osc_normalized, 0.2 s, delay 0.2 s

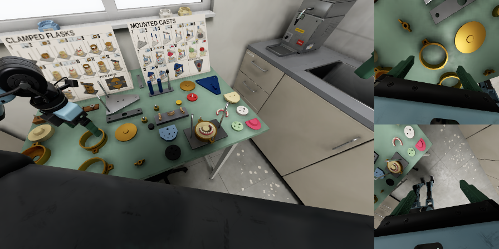R 394 -308 1234, 0 0 -100, 0 -100 0, 110. L 366 413 969, 0 0 -100, -19 -98 0, 106. Base. Head 8 54. Camera 168 11 1341, 58 8 -81, 14 -99 0

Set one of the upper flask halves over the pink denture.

[0.000, 0.000, 0.000, 0.000, 0.000, 0.000, -1.00, -0.003, 0.006, -0.038, 0.000, 0.000, 0.000, -0.93, 0.000, 0.000, 0.000, 0.000, 0.000]
